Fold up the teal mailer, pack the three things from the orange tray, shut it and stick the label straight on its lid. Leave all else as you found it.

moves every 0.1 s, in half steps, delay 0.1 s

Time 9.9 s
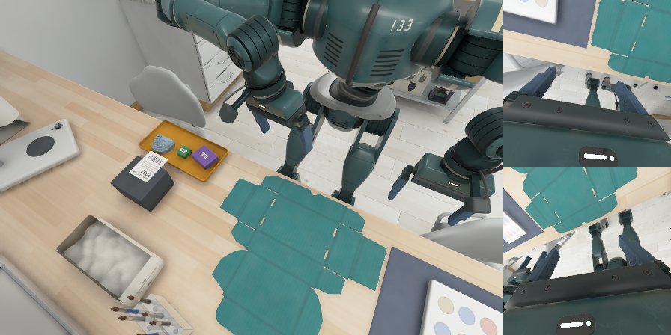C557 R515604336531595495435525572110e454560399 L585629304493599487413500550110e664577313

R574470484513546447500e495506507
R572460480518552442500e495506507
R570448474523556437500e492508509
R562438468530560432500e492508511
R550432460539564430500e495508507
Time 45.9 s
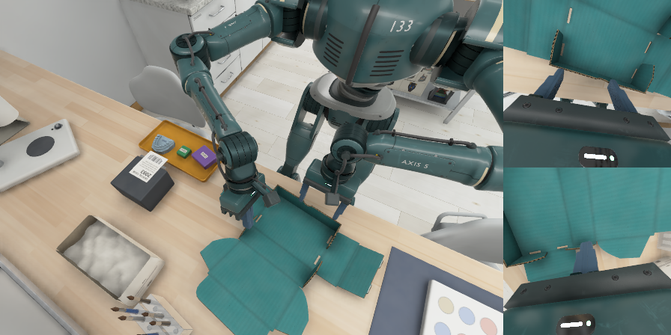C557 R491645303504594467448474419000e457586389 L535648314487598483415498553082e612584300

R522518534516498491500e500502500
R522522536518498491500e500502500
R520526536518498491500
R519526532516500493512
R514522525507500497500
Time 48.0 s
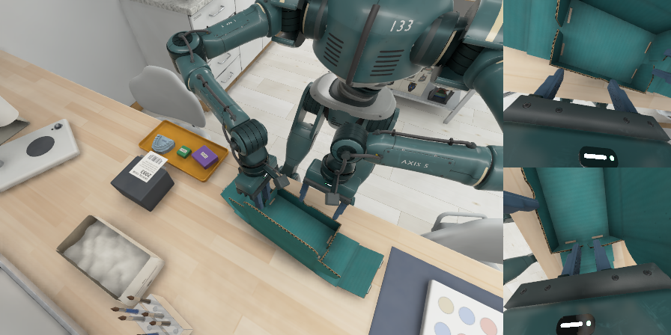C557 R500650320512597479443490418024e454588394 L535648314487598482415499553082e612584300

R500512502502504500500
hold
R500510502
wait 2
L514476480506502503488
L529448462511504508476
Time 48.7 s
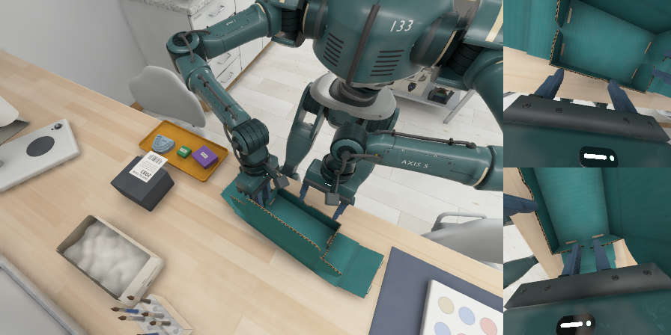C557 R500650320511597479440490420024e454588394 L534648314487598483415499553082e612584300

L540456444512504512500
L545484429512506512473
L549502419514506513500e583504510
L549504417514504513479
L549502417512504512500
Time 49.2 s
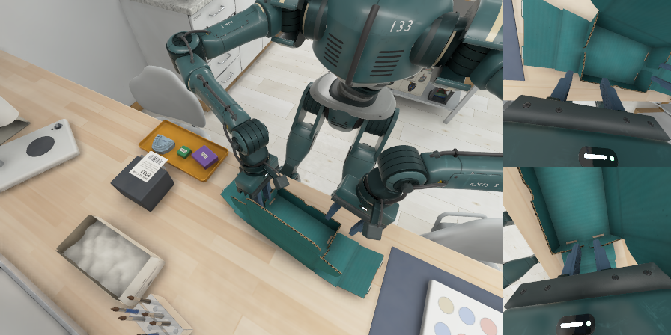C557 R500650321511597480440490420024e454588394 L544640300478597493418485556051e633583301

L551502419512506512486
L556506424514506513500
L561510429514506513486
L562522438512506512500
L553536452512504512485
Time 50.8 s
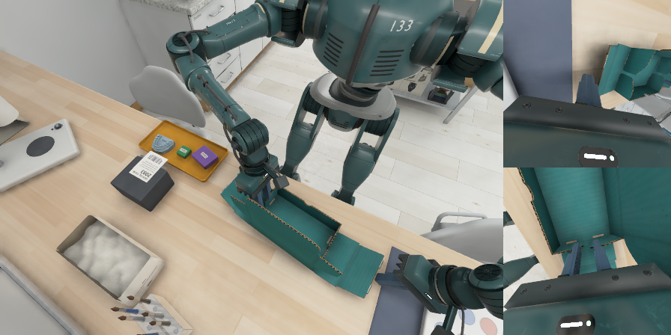C557 R500650321511597480440490420024e454588394 L564655272456588520431453555000e647594306

L480480511498500498500
L480472513495498493500
L475464518492498488500
L470460523489500484500
L461460528483500479500
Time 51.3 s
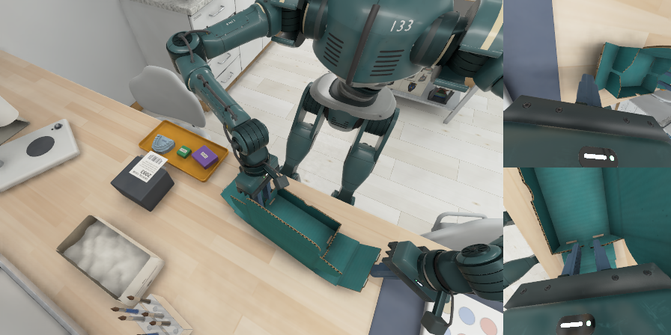C557 R500650321511597480440490420024e454588394 L558647276462591515428460557000e645591304

L456464531482498475500
L449474536484498475500
L444484541486498475510e424468483
L449492538488500478508
L458496529487500481524
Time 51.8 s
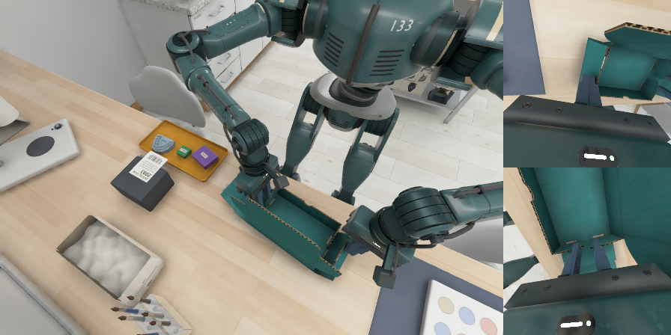C557 R500650321511597480440490420024e454588394 L547640285481598502421484560000e630583300

L472508520488498486500
L482518511492500488533
L489526504494500489500
L496528501492500488519
L493528503492498488500
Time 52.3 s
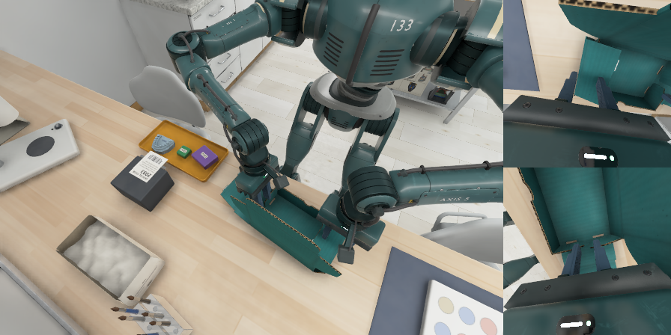C557 R500650321511597480440490420024e454588394 L540643290497600491420503560040e617581299

L489530506492498490500
L489532506493500491500
L491534505495500493500
L493540505497500495500
L500542498499500496496
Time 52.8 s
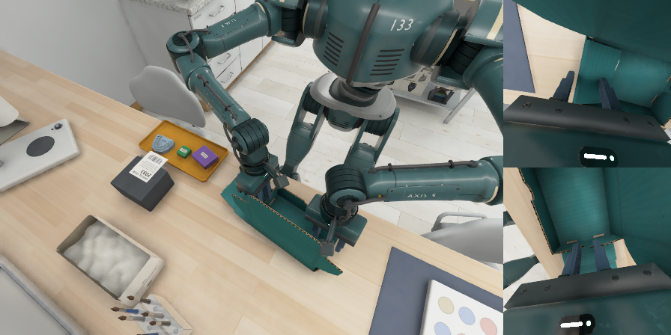C557 R500650321511597480440490420024e454588394 L537648292504599485420512559046e609583300

L505538495
L505522497500500500487
R500510500 L507512495
L509504493500500500481e504492499
L507500495e506494499
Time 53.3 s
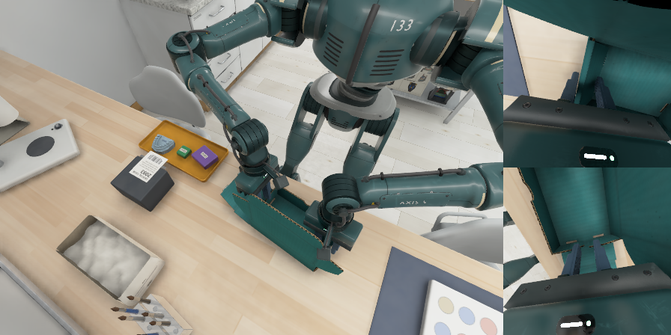C557 R500650321511597480440491420024e454588394 L538656291505599485420513559027e608586300

L503496496502500502490e508498499
L503500496503500505491
L502500498502500502492
hold
hold
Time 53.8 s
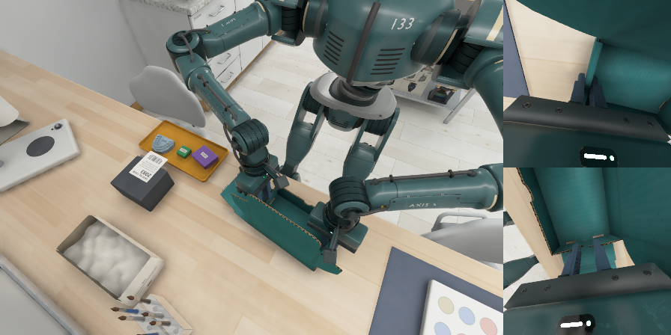C557 R500650321511597480440490420024e454587394 L539655291502599487420509560010e611585300

L503506496490498486500
L505508495482498477500
L505510495480498474500
L505510495482498475500
L505512495483498479497
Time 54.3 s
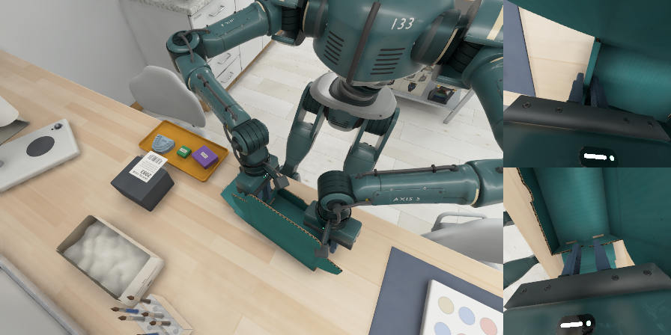C557 R500650321511597480440490421024e454587394 L539655290513597479422523558015e606584301

L503512496487498481500
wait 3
L502510498495500493504
hold
hold
L502502498500498498517
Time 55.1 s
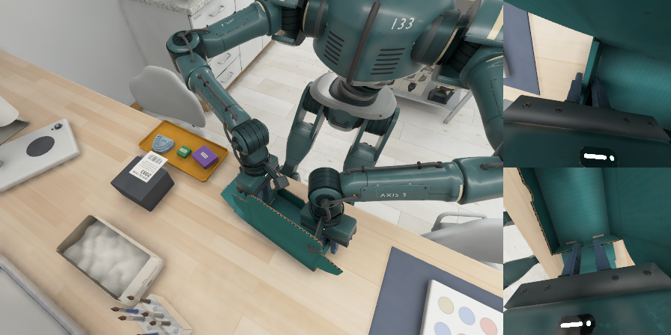C557 R500650321511597480440490421024e454587394 L539655290519595474423531556018e601584302

L502492498503500505515
L496470501510502514500
L493454505519502522490
Re500504500 L493450503522500526500e550482492
L496454501521500522487
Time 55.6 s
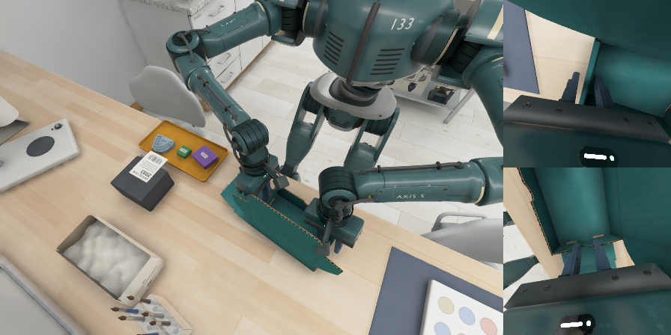C557 R500650321511597480440490420024e454587394 L539652291511597480422521559029e608583300

L498474500512500512500
L498496500504500503485
L498506500
L500508500498500498500
L500516500
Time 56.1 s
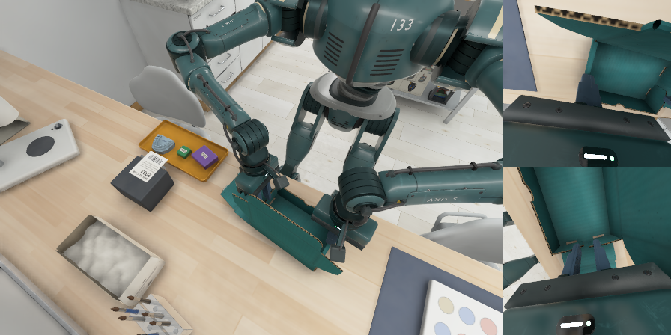C557 R500650321511597480440490420024e454587394 L538644291499600492420504560000e613581300

L500524500
L500524498
L500524498
L500524498
hold
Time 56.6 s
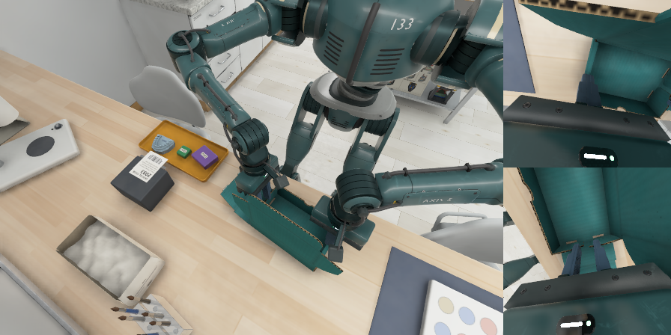C557 R500650321511597480440490421024e454587394 L538647291499600491420505560000e613582300

hold
R502470523496510499476 L502522498504500503500
R503436541492524501500 L502520498507500507500
R501448529495556491500 L502518498507500509500
R499484508506588479500e494496511 L502516498507500507500
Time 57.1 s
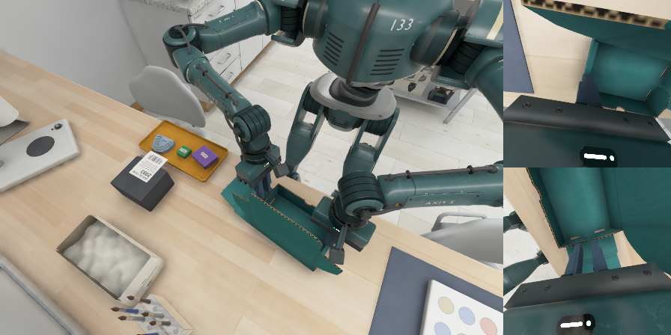C557 R501643326509597475434487426013e451584399 L538647291497600493420501560000e614583300

R498500498509600471500e500500500 L502516498507500507500
R494500499509598471500 L502514498505500507500e516508501
R473500514508572475500e487512530 L502514498503500505500
R449500526504542478500e476514559 L500514498
R440504532501528480500 Le498504500
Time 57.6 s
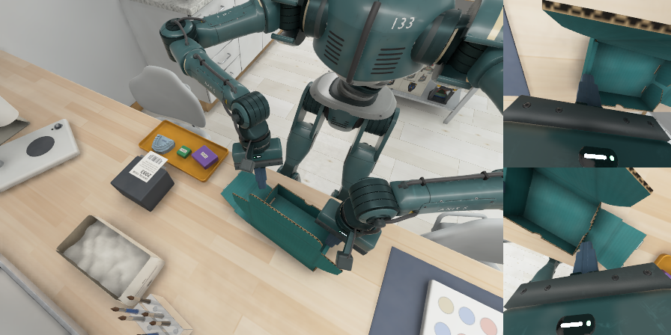C557 R498640328510596474400510498000e449584403 L538647291490599498421493560000e618584299

R438498530501526480500
R439504534501526480500
R439506534501526482500
R441508534501526482500
R446512533501526480500
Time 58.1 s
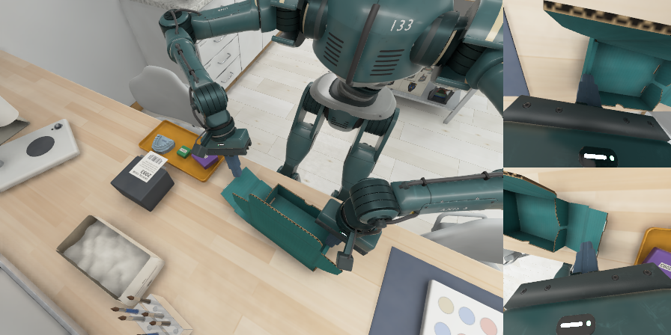C557 R482641338520593470407528524000e443587423 L538647291490599499421493560000e618584299

R461530524501526480500
R478548510503526482500
R498552498503524484500
R512546488500520486500
R514534488500514490500
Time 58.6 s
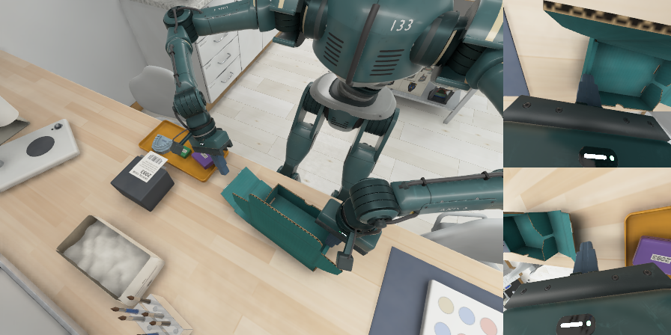C557 R474650343529589466422543546000e443591434 L538647291490599499421493560000e618584299

R510522492501508494500
R503510494
hold
hold
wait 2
R511492494500502500500
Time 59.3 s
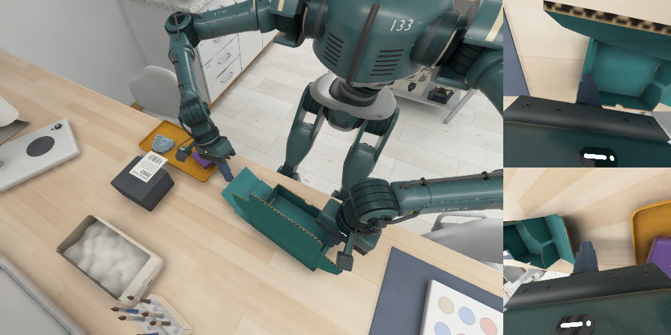C557 R476655341531588464428546551000e443593433 L538647291490599499421493560000e618584299

R522484490
R522482488502502502500
R519480487505500505500e501488472
R524470480510500512500e502480454
R531462475513502517500e505476438
